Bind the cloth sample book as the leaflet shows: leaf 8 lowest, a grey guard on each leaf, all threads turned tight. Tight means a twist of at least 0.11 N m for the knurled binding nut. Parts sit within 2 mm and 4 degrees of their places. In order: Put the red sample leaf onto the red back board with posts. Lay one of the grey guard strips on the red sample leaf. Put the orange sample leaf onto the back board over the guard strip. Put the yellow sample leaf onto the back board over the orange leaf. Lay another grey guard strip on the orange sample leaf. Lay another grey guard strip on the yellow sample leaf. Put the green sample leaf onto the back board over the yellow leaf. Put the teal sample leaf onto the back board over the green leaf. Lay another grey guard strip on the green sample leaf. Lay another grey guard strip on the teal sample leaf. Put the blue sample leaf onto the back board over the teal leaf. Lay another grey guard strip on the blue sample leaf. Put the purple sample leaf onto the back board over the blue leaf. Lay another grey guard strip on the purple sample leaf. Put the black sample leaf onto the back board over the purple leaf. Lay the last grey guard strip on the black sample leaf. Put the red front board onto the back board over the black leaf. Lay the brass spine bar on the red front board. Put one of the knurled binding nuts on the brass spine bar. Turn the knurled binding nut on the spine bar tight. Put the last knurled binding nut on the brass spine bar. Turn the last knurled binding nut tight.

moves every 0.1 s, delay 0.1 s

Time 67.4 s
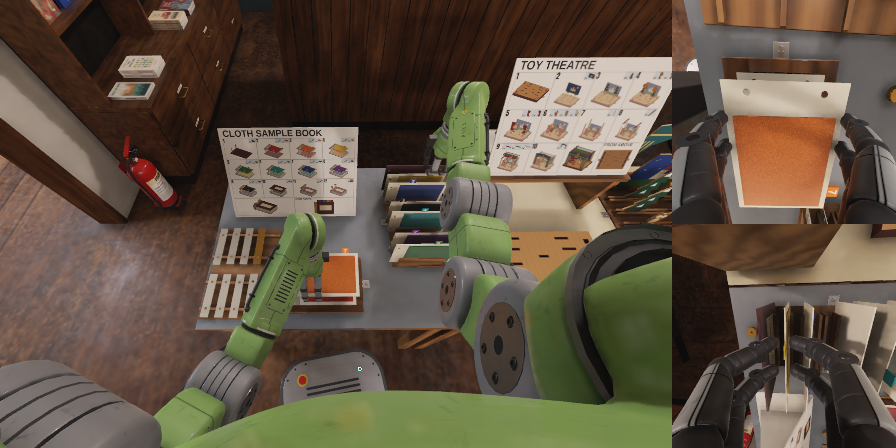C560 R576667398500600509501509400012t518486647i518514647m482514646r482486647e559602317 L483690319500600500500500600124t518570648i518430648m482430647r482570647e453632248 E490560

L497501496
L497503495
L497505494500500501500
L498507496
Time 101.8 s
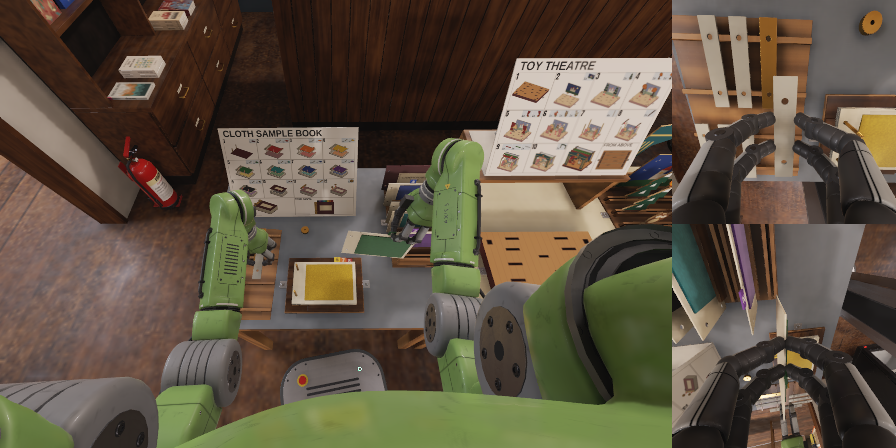C560 R537662336471594484501484401000t518495645i518507645m482507647r482495646e547616270 L449688329499600500600501498019t518518646i518483646m482483646r482518646e449625251 E490560

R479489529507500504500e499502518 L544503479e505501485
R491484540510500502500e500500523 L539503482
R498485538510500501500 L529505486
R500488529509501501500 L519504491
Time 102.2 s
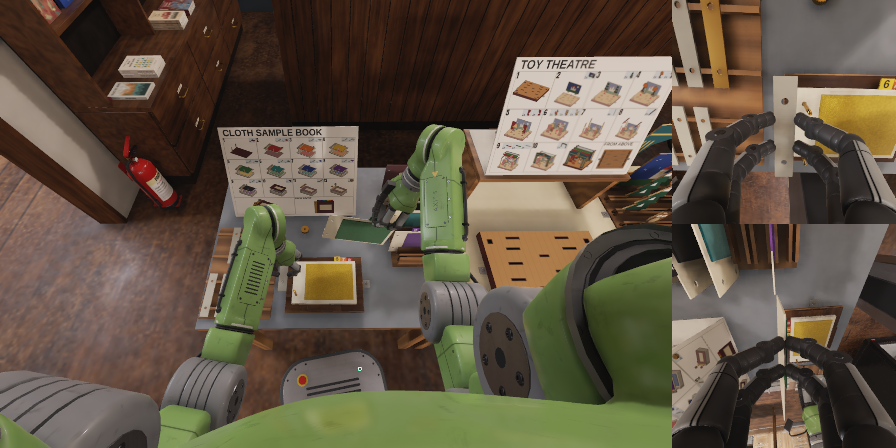C560 R529656349466594493501493400000t518495645i518507646m482507647r482494646e547614279 L466688322499600501600501499019t518518646i518483646m482483646r482518646e450625245 E490560

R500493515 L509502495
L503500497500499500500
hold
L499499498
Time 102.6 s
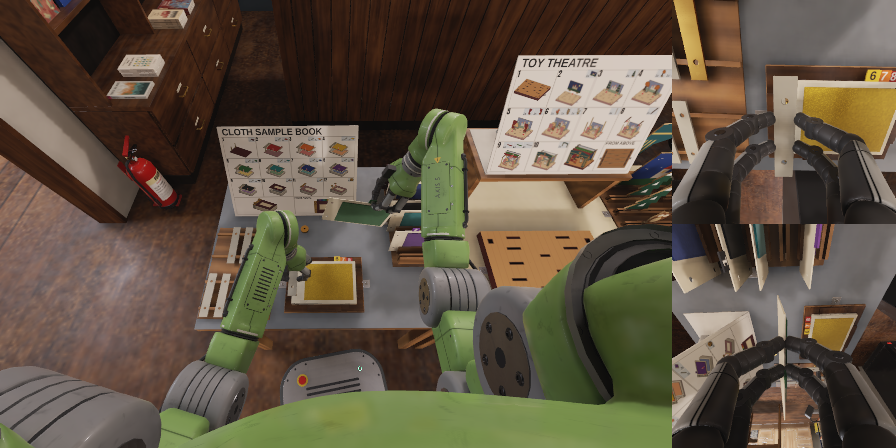C560 R530653355466594499500499400000t518495645i518507646m482507647r482494646e547614281 L469688320499600501600501500019t518518646i518483646m482483646r482518646e450625244 E490560

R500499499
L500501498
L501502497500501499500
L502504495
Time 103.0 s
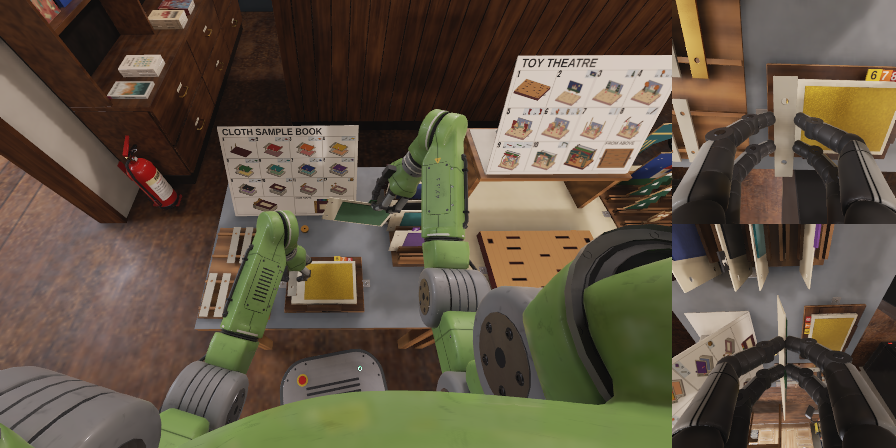C560 R530653355466594499500499400000t518495645i518507646m482507647r482494646e547614281 L469689319500600500600500500019t518518646i518483646m482483646r482518646e450625244 E490560

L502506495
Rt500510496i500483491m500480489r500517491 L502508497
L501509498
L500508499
